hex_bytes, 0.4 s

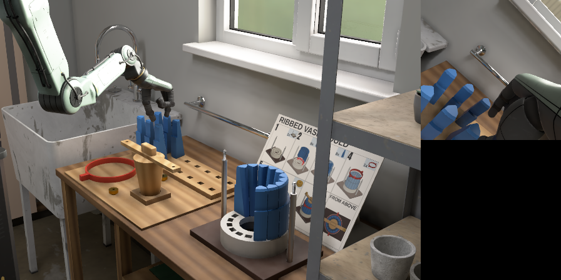R -178 603 1857, 11 99 -3, 77 -6 64, 22, tips 19 28 149, 20 85 150, 8 53 89, -13 48 79. Camera 814, 0 35 94, 100 0 0

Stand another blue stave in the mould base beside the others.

85A81285B80A7FB809CF4800800800800800800800800800800800800
